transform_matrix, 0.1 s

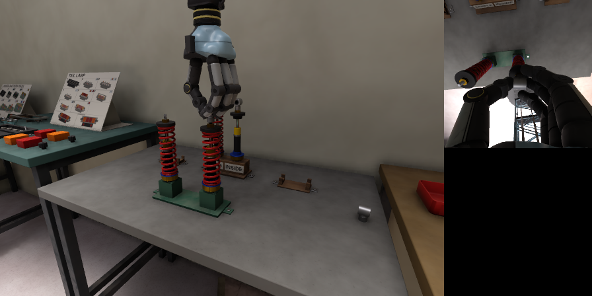R 642 -12 271, 0 -1 -100, -25 -97 0, 19, tips 0 -18 175, 30 13 176, 0 24 178, -30 11 176. Camera 141 -244 343, 89 35 -30, 37 -93 0
matrix: 0.969 -0.246 0.002 0.642 -0.246 -0.969 -0.005 -0.012 0.003 0.005 -1.000 0.271; gripper: 0.019; thumb: 0.000 -0.018 0.175; index: 0.030 0.013 0.176; middle: 0.000 0.024 0.178; ring: -0.030 0.011 0.176

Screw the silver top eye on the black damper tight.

matrix: 0.801 -0.599 0.000 0.643 -0.599 -0.801 -0.006 -0.012 0.003 0.005 -1.000 0.270; gripper: 0.004; thumb: 0.000 -0.010 0.171; middle: 0.000 0.009 0.174; ring: -0.030 0.012 0.176
